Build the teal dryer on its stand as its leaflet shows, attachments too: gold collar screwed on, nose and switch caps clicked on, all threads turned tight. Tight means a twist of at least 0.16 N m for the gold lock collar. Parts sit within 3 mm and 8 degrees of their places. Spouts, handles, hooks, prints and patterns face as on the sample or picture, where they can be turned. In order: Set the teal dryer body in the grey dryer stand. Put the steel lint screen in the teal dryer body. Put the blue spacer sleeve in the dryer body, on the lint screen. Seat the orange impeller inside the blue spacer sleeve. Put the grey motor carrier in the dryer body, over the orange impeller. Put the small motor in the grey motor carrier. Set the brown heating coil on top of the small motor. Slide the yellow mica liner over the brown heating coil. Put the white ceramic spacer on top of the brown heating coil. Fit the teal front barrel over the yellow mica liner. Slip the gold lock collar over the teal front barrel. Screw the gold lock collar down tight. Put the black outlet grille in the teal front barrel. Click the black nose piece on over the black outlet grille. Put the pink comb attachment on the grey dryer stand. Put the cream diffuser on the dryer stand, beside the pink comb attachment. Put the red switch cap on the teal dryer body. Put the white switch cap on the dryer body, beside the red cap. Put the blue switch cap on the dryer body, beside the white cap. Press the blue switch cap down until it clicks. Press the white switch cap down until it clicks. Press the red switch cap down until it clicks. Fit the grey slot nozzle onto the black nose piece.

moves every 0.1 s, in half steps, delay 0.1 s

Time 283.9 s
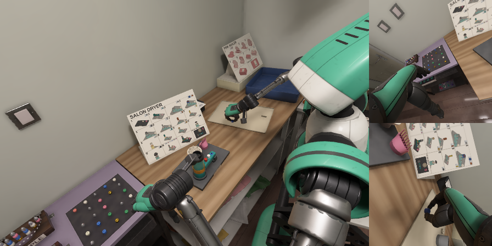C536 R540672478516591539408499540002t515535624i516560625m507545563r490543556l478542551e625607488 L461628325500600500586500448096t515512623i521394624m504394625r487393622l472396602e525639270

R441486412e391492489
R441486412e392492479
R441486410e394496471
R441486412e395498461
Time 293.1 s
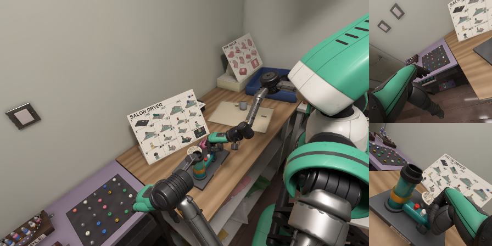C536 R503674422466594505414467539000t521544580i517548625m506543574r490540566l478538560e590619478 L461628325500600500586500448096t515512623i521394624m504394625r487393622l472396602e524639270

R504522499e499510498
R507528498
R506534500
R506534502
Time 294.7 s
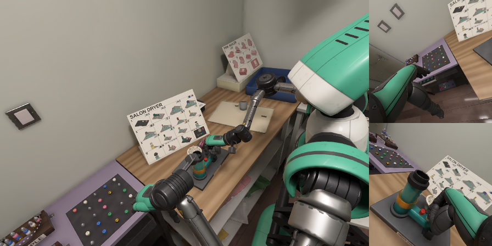C536 R499674417466594505414467540000t521544580i518547624m506543574r490540566l478538560e584620474 L461628324500600501586500448096t515512623i521394624m504394625r487393622l472396602e524639270

R499522496
R505522497
R508530500
R508536500i500501500
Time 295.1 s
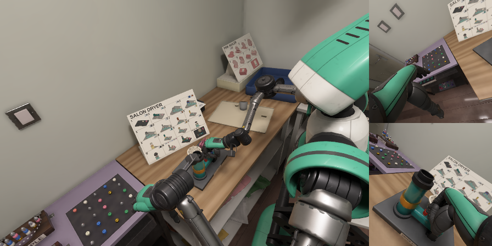C536 R499676416464593505415465539000t521544580i517550625m506543574r490540566l478538560e584622474 L462628325500600501586500448096t515512623i521394624m504394625r487393622l472396602e525639270

Ri500497499
R503534503i501496499
Ri501494498
Ri501494498
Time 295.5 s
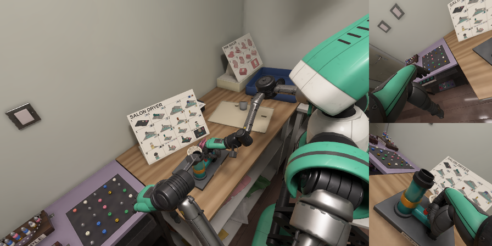C536 R499676416463593505415464539000t521544580i517551626m506543574r490540566l478538560e584622474 L462628324500600501586500448096t515512623i521394624m504394625r487393622l472396602e525639270

R501532502
R499520504i501493498
R497506503i501492497e496492499
R497494503i501495498e496486501
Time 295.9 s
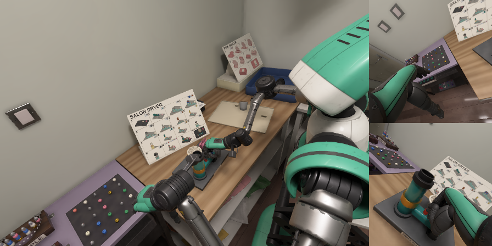C536 R499676416464593505415465539000t521544580i517550625m506543574r490540566l478538560e584622474 L462628325500600501586500448096t515512623i521394624m504394625r487393622l472396602e525639270

R499486502i501495498
R502494499
R502510499i500502501
R504524499
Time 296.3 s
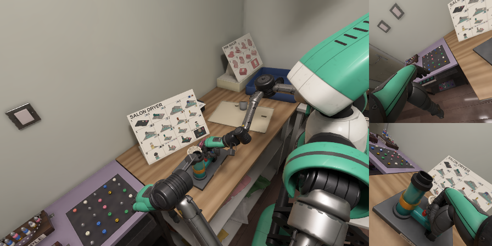C536 R499676416466594505414467540000t521544580i518544623m506543574r490540566l478538560e584621474 L461628325500600500586500448096t515512623i521394624m504394625r487393622l472396602e524639270

R504524499i499504501
R506532500
R506538502i499504501
R506540502i499506502
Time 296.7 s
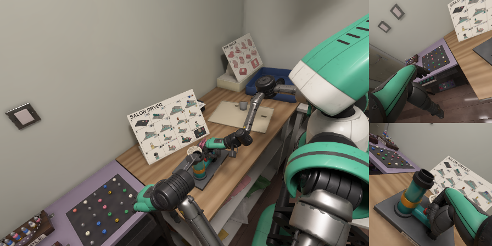C536 R500676416464593505415465539000t521544580i517547624m506543574r490540566l478538560e584622474 L462628324500600501586500448096t515512623i521394624m504394625r487393622l472396602e524639270

Ri499506502
Ri500501501
Ri499505502
R498538506i500499500
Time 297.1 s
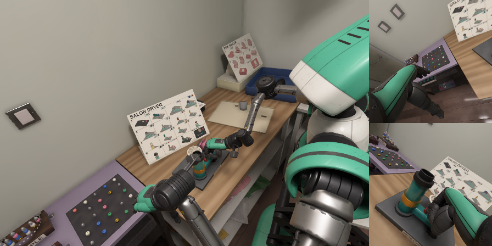C536 R500676415463593505415464539000t521544580i517549625m506543574r490540566l478538560e584622474 L462628324500600501586500448096t515512623i521394624m504394625r487393622l472396602e524639270

R496528505
R494516507e495494496
R492500506
R493488504
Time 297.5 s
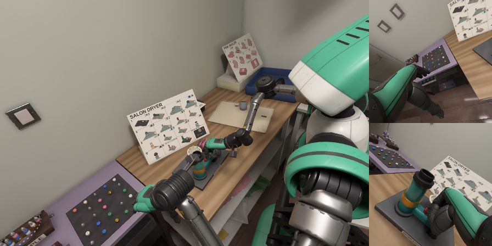C536 R499676416465594505414466539000t521544580i517547624m506543574r490540566l478538560e584621474 L461628325500600500586500448096t515512623i521394624m504394625r487393622l472396602e524639270

R494492505i500501500
R497500503
R499512502
R502518499
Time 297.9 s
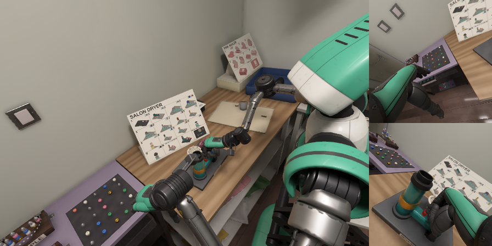C536 R499676417466594505414467540000t521544580i517547624m506543574r490540566l478538560e584621474 L461628325500600500586500448096t515512623i521394624m504394625r487393622l472396602e524639270

R504522499i499504501
R506530500
R506538500i499504502
R506542502i500497500
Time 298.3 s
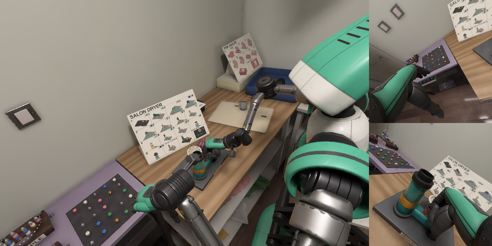C536 R499676416464593505415465539000t521544580i517551625m506543574r490540566l478538560e584622474 L462628324500600501586500448096t515512623i521394624m504394625r487393622l472396602e525639270

R503542503e497510497
Ri501495498e497508497
R501540504i501496499
Ri501496499
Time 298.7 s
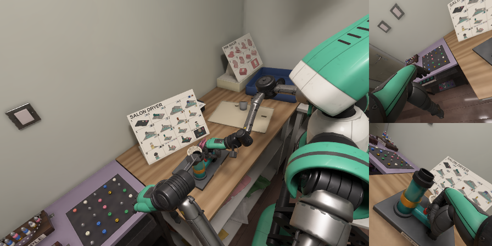C536 R499676416463593505416464539000t521544580i517549625m506543574r490540566l478538560e584622474 L462628324500600501586500448096t515512623i521394624m504394625r487393622l472396602e524639270

hold
R501538502i500497499
R499528504
R495512503
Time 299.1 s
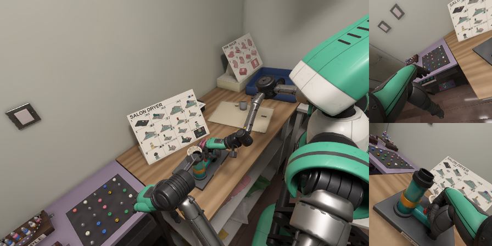C536 R499676416463593505415464539000t521544580i517549625m506543574r490540566l478538560e584622474 L462628324500600501586500448096t515512623i521394624m504394625r487393622l472396602e524639270

R495490503
R495466503i500498499e498476501
R498454501e499472504
R501462498i500501500e499478502
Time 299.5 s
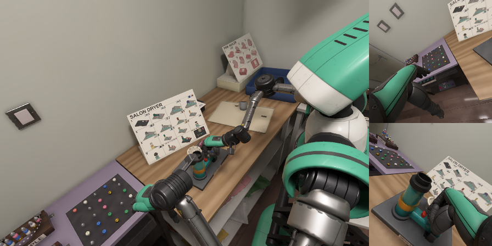C536 R498672417466594505414467539000t521544580i518545624m506543574r490540566l478538560e584620474 L461628325500600500586500448096t515512623i521394624m504394625r487393622l472396602e524639270

R500482500
R499492502
hold
R500500500
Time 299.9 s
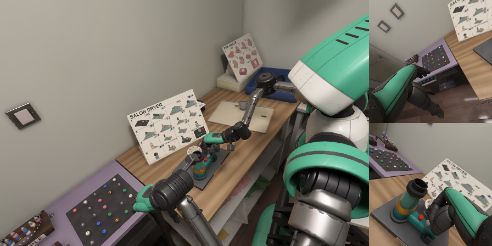C536 R499668417466594505414467540000t521544580i518545623m506543574r490540566l478538560e584617475 L461628325500600500586500448096t515512623i521394624m504394625r487393622l472396602e524639270

hold
Rt500501507i499511503m500500504
Rt498494527i499524505m499504521
Rt495471543i500547504m498525543
Rt494447535i502551499m500549544l501501500
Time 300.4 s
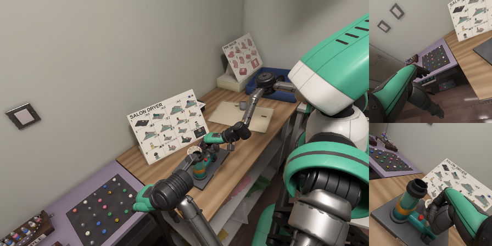C536 R499668416466594505414467540000t520543596i517557627m506544587r490540566l478538560e584617475 L461628325500600500586500448096t515512623i521394624m504394625r487393622l472396602e524639270

Rt496451518i505536497m501558529
Ri506520496m502538509
Rt500488498m501520501
Rt500496499
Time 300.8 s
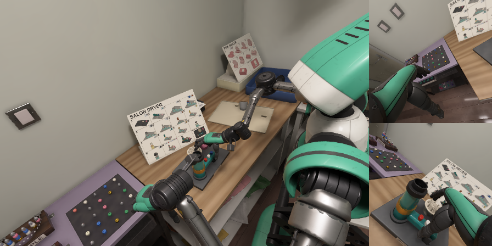C536 R499668416466594505414467540096t515490624i523604625m506602625r490540566l479539560e584617475 L461628325500600500586500448096t515512623i521394624m504394625r487393622l472396602e524639270

Rm500504500
hold
R505498506t500509501i500492501m500495500
R510496515t500511501i500487501m500489500
R521494535499500498500t500512501i500486501m500488500
